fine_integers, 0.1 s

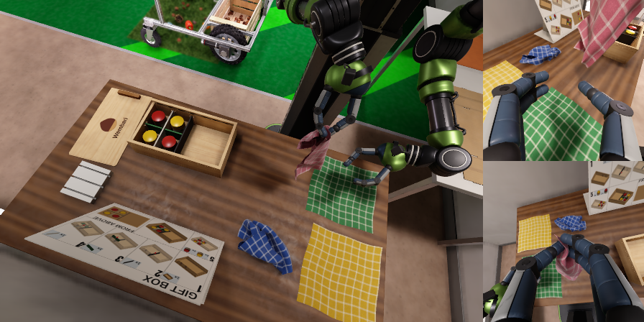R 441 -58 396, 69 5 -72, -5 -99 -12, 0, tips 0 -5 146, 12 4 147, -12 7 147. L 405 107 201, 54 -70 -47, -81 -59 -5, 45, tips 0 32 145, 12 -30 146, -12 -30 146. Base. Camera 777 -179 813, -41 -8 -91, -34 94 7
44099,-5790,39631,-28271,1451,-11382,0,0,-523,14611,1152,398,14733,-1151,666,14688,40469,10697,20088,21071,-11064,12952,4467,0,3152,14537,1151,-3024,14633,-1152,-3025,14638,0,0,0

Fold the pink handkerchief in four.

44153,-5530,40436,-28063,1177,-11554,0,0,1222,13722,1152,-1034,14066,-1152,-625,14107,40475,10689,20085,21073,-11065,12949,4490,0,3171,14538,1151,-3041,14630,-1152,-3043,14635,-3,9,2
